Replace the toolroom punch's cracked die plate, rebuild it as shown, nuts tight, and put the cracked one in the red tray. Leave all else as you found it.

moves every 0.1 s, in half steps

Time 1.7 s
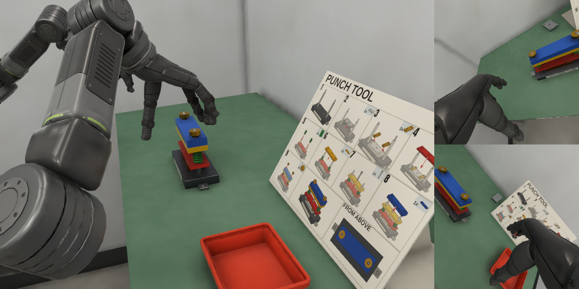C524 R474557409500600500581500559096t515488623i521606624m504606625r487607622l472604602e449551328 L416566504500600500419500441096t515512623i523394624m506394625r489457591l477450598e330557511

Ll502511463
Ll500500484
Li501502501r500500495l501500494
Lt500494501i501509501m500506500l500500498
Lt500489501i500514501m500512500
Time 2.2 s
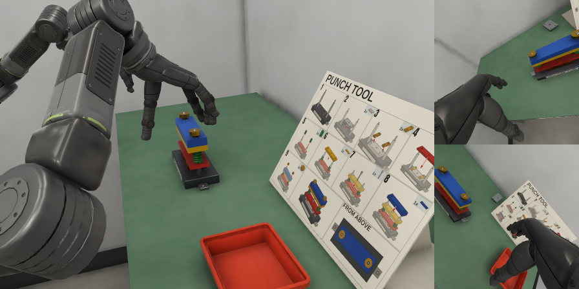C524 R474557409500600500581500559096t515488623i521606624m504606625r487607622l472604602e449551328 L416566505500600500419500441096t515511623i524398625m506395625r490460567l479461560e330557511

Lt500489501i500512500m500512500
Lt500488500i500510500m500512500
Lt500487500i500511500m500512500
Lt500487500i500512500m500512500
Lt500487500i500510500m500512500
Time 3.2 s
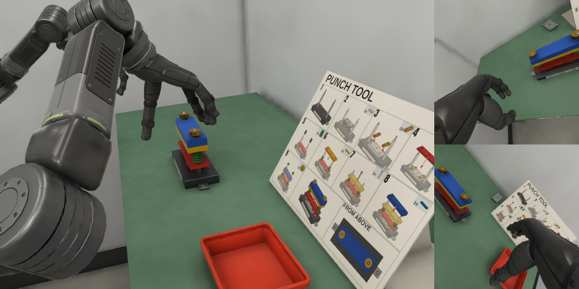C524 R474557409500600500581500559096t515488623i521606624m504606625r487607622l472604602e449551328 L416566505500600500419500441032t516474623i523427625m506426624r490460565l479461559e330557511

Li500497500
hold
Lt500503500
hold
R504490504
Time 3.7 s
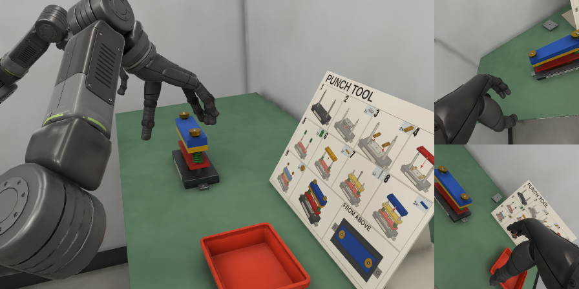C524 R474557409500600500581500559096t515488623i521606624m504606625r487607622l472604602e449551328 L416566505500600500419500441043t515483624i523424625m506424626r490460566l478461559e330557511

R515476511
R529458522
R542444532
R548434538
R550432537
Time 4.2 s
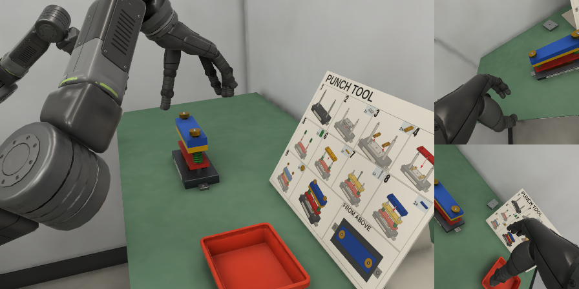C524 R484545416499600500581501559096t515488623i521606624m504606625r487607622l472604602e449544339 L416566505500600500419500441043t515483624i523424625m506424626r490460566l478461559e330557511

R542442530
R529458522
R517474511
R506486504
hold
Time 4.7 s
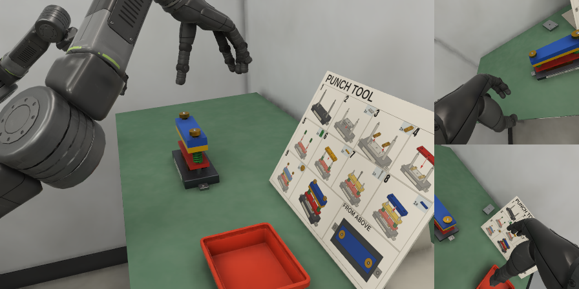C524 R490537421499600500581501559096t515488623i521606624m504606625r487607622l472604602e445537350 L416566505500600500419500441043t515483624i523424625m506424626r490460566l478461559e330557511

hold
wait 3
R498496498 L496496498
hold
hold
hold
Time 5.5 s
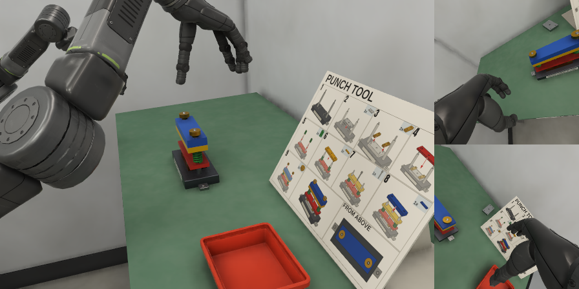C524 R490537420500600500581500559096t515488623i521606624m504606625r487607622l472604602e445537350 L415565504500600500419500441043t515483624i523424625m506424626r490460566l478461559e330557511

B501500498
B504497489
R498498498 B510493474
L504498496 B516488457
B521484444
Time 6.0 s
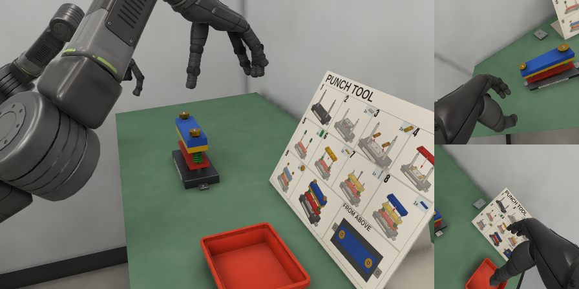C524 R496536409500600500585500553096t515488623i521606624m504606625r487607622l472604602e447537342 L428565499500600500415500447043t515483624i523424625m506424626r490460566l478461559e345557510

B524481436
B525480434
B524482438
B520485447
B515489460
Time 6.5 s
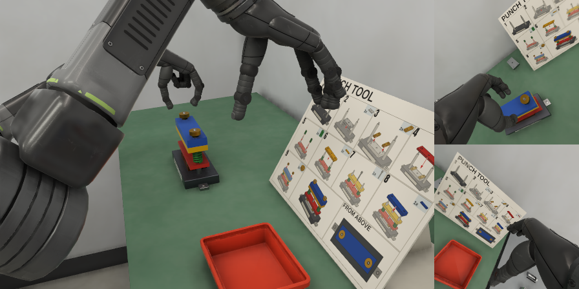C524 R516537365499600500595501530096t515488623i521606624m504606625r487607622l472604602e451537314 L471566468499600500405500470044t515483624i523424625m506424626r490460566l478461559e389556502

B509493476
hold
hold
hold
hold
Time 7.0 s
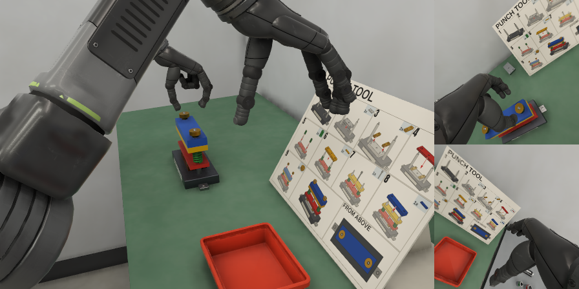C524 R516536361500600500596500528096t515488623i521606624m504606625r487607622l472604602e451537309 L474565465500600500404500472044t515483624i523424625m506424626r490460566l478461559e397556499

hold
hold
hold
hold
hold
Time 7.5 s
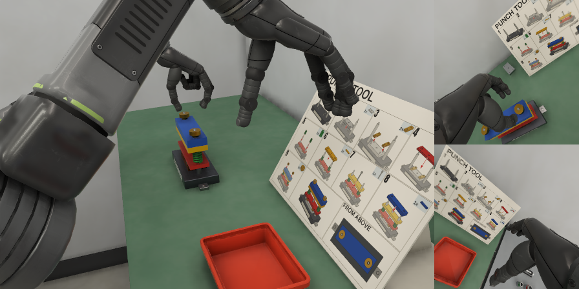C524 R516537361500600500596500528096t515488623i521606624m504606625r487607622l472604602e451537309 L475565465500600500404500472044t515483624i523424625m506424626r490460566l478461559e397557499

hold
L495504516500508500500
L490510537500516500500
L483520561500526500500
L480524577500532500500
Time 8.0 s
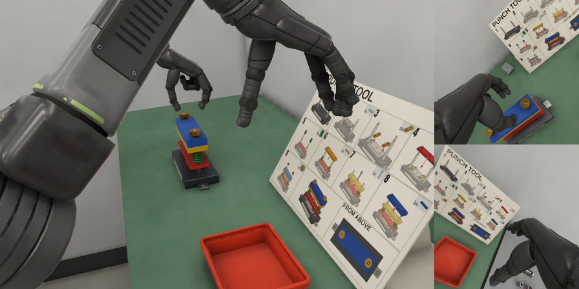C524 R517537360500600500596500528096t515488623i521606624m504606625r487607622l472604602e451537309 L473569474499600500401500485044t515483624i523424625m506424626r490460566l478461559e392560503

L478526585500536498500
L478526585500538498500
L478526585500538500500
L478524579500536500500
L483520563500528500500e475514511
